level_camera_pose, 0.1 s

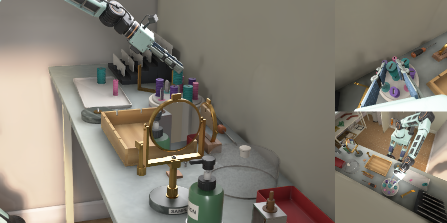R 48 517 1850, 79 61 1, 2 -1 -100, 32. Base. Camera 678, 1 35 94, 100 -3 0
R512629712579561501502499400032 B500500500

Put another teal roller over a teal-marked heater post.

R512630712579561501502499400023
